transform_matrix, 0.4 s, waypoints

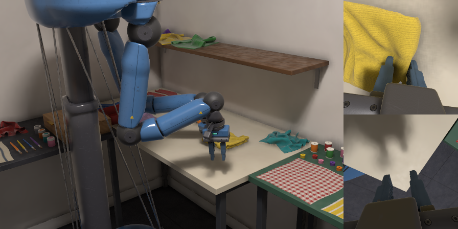R 315 -290 92, 8 2 -100, 76 -64 5, 32. L 459 -33 19, 30 5 -95, -94 -16 -30, 26. Base. Camera -405 -1450 766, 39 85 -34, 90 -43 -5
right matrix: 0.641 0.763 0.084 0.315 0.765 -0.644 0.016 -0.290 0.066 0.054 -0.996 0.092; gripper: 0.032
left matrix: 0.171 -0.939 0.299 0.459 -0.985 -0.162 0.052 -0.033 -0.001 -0.304 -0.953 0.019; gripper: 0.026
base: 0.000 0.000 0.000

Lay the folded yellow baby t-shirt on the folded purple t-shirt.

left matrix: 0.171 -0.892 0.420 0.466 -0.985 -0.153 0.075 -0.032 -0.002 -0.426 -0.905 0.016; gripper: 0.016
